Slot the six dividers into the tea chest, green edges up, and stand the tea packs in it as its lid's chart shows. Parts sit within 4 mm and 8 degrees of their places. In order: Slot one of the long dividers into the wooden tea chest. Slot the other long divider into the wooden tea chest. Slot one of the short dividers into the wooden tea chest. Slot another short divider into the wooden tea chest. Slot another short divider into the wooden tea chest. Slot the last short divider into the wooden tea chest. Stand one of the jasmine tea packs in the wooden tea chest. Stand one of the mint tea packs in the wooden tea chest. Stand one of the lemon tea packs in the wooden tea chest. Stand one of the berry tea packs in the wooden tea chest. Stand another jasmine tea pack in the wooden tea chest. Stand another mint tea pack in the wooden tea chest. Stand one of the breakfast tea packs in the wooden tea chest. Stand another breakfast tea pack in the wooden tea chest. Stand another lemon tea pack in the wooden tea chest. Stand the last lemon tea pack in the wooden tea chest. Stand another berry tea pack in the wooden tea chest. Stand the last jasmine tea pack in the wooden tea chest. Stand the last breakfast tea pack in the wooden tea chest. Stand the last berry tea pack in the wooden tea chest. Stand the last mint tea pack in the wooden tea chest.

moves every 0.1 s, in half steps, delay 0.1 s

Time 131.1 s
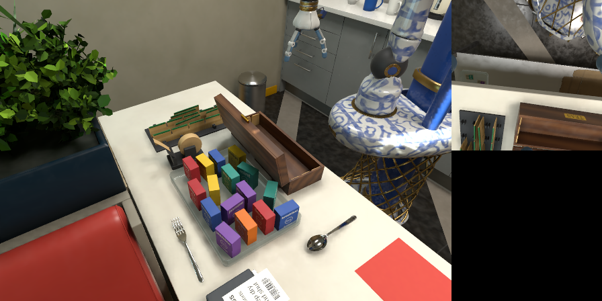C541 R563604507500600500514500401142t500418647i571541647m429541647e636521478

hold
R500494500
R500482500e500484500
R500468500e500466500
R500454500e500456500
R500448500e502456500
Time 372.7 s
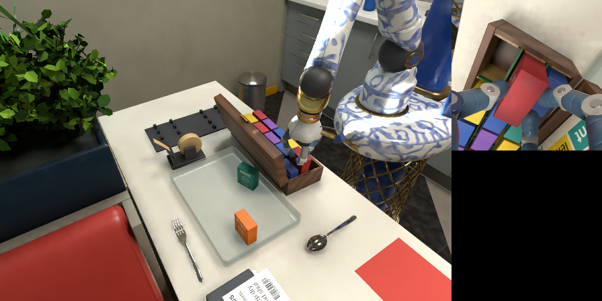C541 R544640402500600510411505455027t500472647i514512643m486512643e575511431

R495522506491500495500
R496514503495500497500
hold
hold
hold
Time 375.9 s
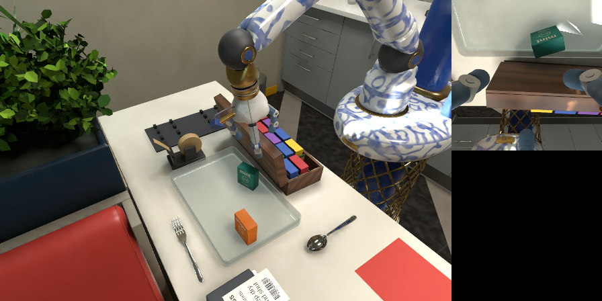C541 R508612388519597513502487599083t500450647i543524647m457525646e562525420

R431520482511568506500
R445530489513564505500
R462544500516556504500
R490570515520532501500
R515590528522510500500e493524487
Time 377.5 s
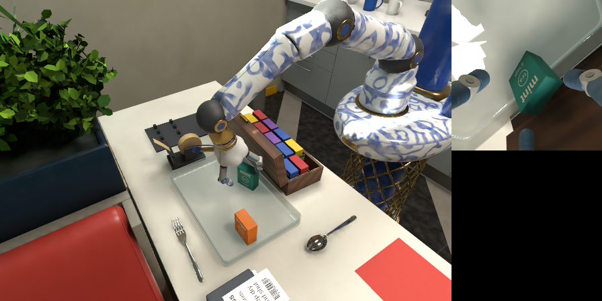C541 R500643394524593529560462571083t500450647i543524647m457525646e550549408

R511524508
R511526506
R509524505500502500500
R507520504
hold
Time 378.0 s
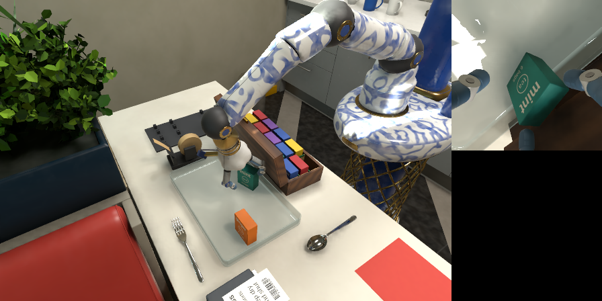C541 R502649396525593529560462570083t500450647i543524647m457525646e550549408

R500504500
hold
R500500500
Ri493496500m507496500
hold
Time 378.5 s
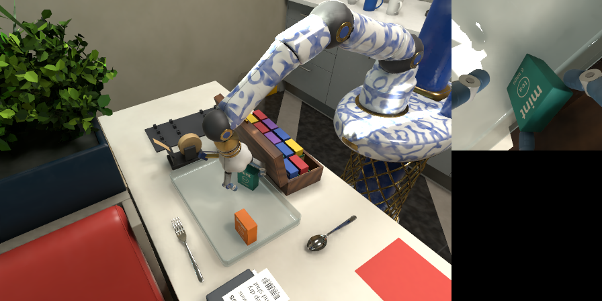C541 R503651396525593528560462570083t500450647i543524647m457525646e550550408

hold
Rm503498500
Ri496498499m505498500
Ri494498499m507497500
Ri493497498m508497500
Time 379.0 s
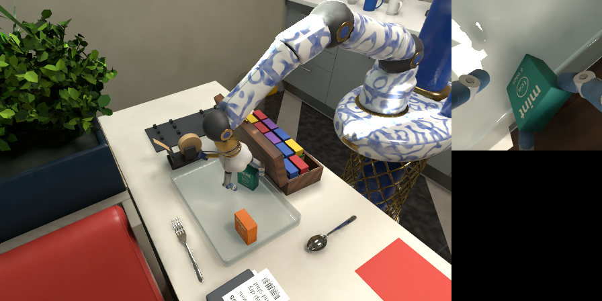C541 R503651396525593528560462570074t500450647i537521647m463521647e550550408

Ri492498498m509497499
Ri491498498m510497499
Ri490500499m511497498
hold
hold
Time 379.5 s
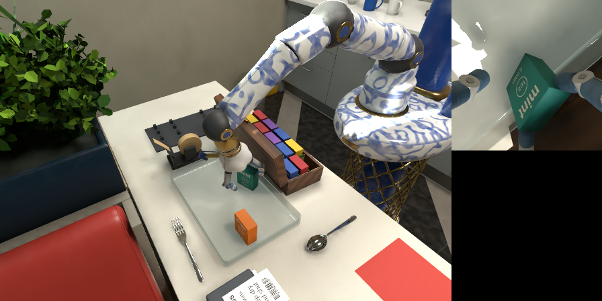C541 R503651396525593528560462570073t500450647i537520646m464520647e550550408

R495484497
R489466494
R482442491
R478424486500498500500
R478412482498494499500
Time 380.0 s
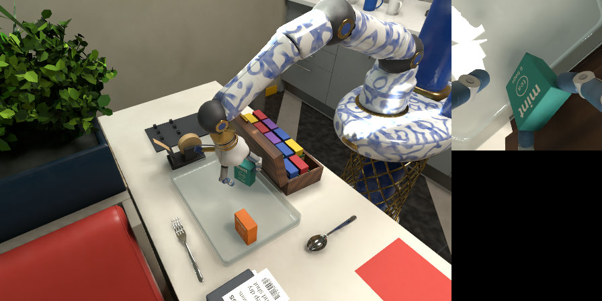C541 R500642394525593528560463570073t500450647i537521647m464520647e550548408

R485408476496486500500
R493410469489466499500
R501412464483448498500
R506416463480438499500e526450516
R510418460482436500500e527450517
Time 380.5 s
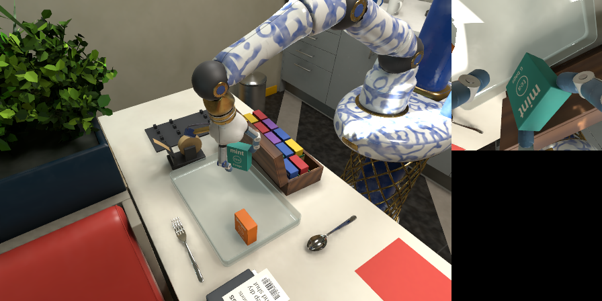C541 R497619387517595525537470588073t500450647i537521647m464520647e554540409

R517422464484436501500
R524430467486436502500
R536442474487434502500
R546452481489434503500
R558464488492434503500
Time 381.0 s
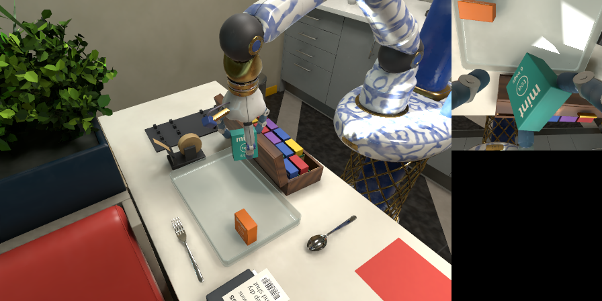C541 R503601378502598518479483596073t500450647i537521647m464520647e564525414

R570474496494436503500
R581484504495436504500
R589492511495434506500
R591500512499434506500
R590504513501436507500
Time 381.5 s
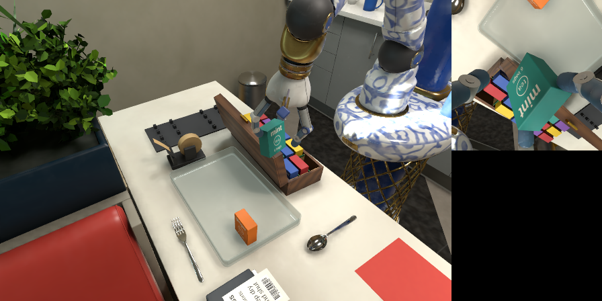C541 R523596378488599510428485568073t500450647i537521647m464520647e583509424

R581514513503436508500
R570524517504436509500
R559538517506436510500
R548550516508436511500
R533564519510436515500
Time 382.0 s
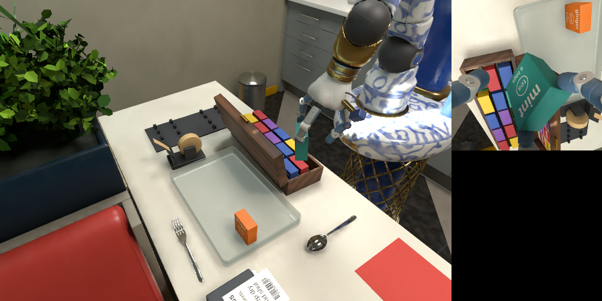C541 R542603381475597502404475515073t500450647i537521647m464520647e602501433

R523574521512438515500
R517578520513442514500
R511574517513446514500
R507558513510458512500
R506540510505472507500
